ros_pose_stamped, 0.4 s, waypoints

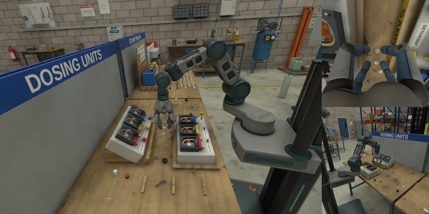R 543 64 97, -1 0 -100, 89 -45 -1, 45, tips 0 -32 158, 32 0 158, 0 32 158, -32 0 157. Base. Camera 318 803 612, 27 -84 -46, -96 -28 -5
pose: {position: {x: 0.5426, y: 0.0636, z: 0.0965}, orientation: {x: -0.851, y: -0.525, z: 0.004, w: 0.003}}
gripper: {position: 0.0450}
thumb: {thumb_x: 0.0000, thumb_y: -0.0319, thumb_z: 0.1576}
index: {index_x: 0.0319, index_y: 0.0000, index_z: 0.1577}
middle: {middle_x: 0.0000, middle_y: 0.0321, middle_z: 0.1579}
ring: {ring_x: -0.0317, ring_y: 0.0000, ring_z: 0.1574}
base: {forward: 0.0000, left: 0.0000, turn_left: 0.000}

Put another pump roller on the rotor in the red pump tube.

pose: {position: {x: 0.5568, y: 0.0511, z: 0.0565}, orientation: {x: -0.879, y: -0.477, z: 0.001, w: 0.001}}
gripper: {position: 0.0448}
thumb: {thumb_x: 0.0000, thumb_y: -0.0320, thumb_z: 0.1576}
index: {index_x: 0.0320, index_y: 0.0000, index_z: 0.1577}
middle: {middle_x: 0.0000, middle_y: 0.0322, middle_z: 0.1579}
ring: {ring_x: -0.0324, ring_y: 0.0000, ring_z: 0.1573}
base: {forward: 0.0001, left: 0.0000, turn_left: 0.000}
